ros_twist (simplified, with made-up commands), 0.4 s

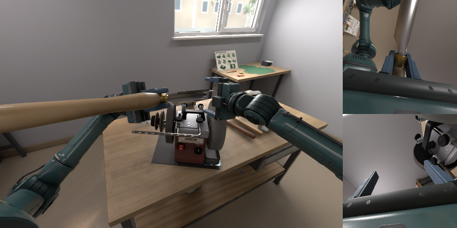R 622 31 408, 73 65 -23, -24 -7 -97, 110. L 413 132 482, -19 -92 35, 39 26 88, 26. Base. Head 16 32. Camera 116 25 637, 81 24 -54, 28 -96 0

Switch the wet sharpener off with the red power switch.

right_twist: {linear: {x: 0.001, y: 0.000, z: 0.003}, angular: {x: 0.00, y: 0.00, z: 0.00}}
right_gripper: {position: 0.110}
left_twist: {linear: {x: 0.000, y: 0.003, z: -0.003}, angular: {x: 0.00, y: 0.02, z: -0.02}}
left_gripper: {position: 0.000}
cmd_vel: {linear: {x: 0.000, y: 0.000}, angular: {z: 0.000}}
head: {pan: 0.00, tilt: 0.00}
